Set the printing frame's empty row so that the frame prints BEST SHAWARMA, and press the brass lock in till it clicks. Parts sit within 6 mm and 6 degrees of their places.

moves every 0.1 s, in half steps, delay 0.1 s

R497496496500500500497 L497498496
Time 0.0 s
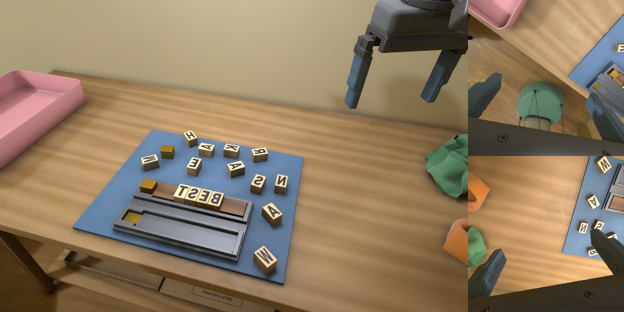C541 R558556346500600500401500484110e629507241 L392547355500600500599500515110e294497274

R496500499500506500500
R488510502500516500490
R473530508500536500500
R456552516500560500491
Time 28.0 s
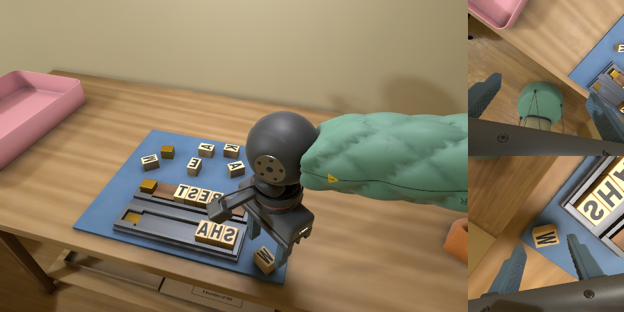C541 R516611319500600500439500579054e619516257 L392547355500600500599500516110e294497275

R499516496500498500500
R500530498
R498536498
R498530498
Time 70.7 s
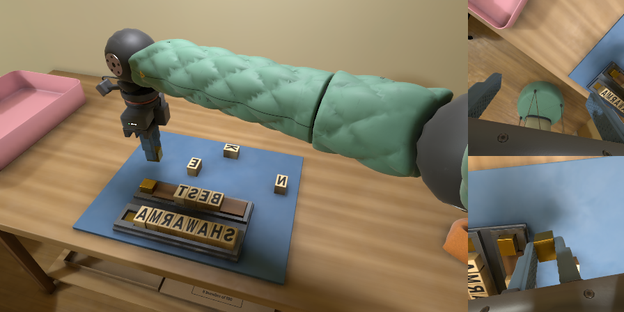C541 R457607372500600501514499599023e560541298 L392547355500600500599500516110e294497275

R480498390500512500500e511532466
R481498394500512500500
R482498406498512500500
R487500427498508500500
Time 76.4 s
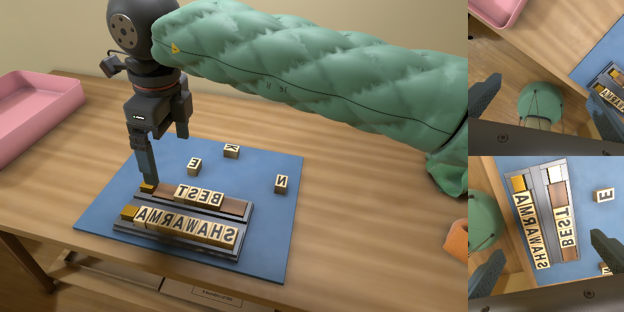C541 R475583344499600500526500596110e587534284 L392547355500600500599500516110e294497275

hold
hold
hold
hold
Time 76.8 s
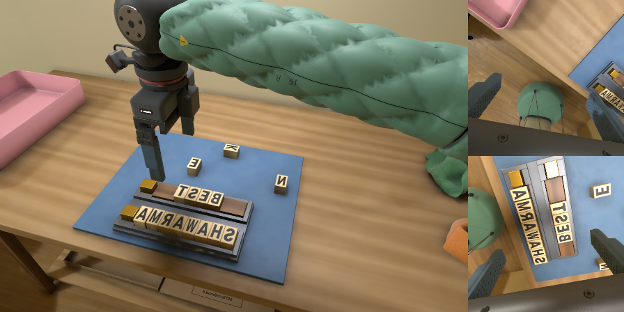C541 R477581345499600500526500597110e588533284 L392547355500600500599500516110e294497275

hold
hold
hold
hold
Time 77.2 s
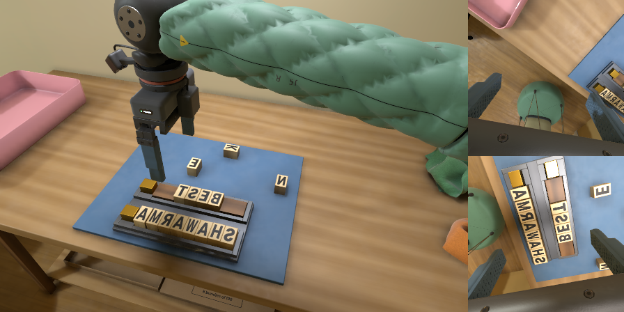C541 R477581345499600500526500596110e588533284 L392547355500600500599500515110e294497275

hold
hold
hold
hold
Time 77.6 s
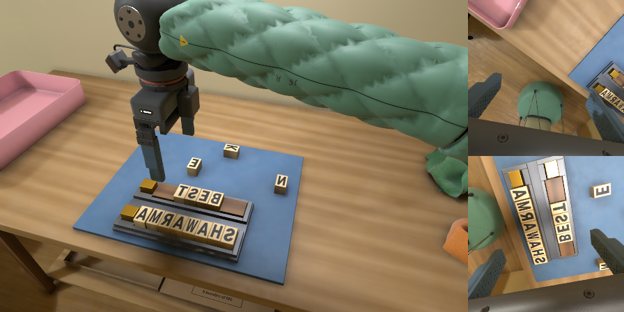C541 R477582345499600500526500596110e588533284 L392547355500600500599500516110e294497275

done
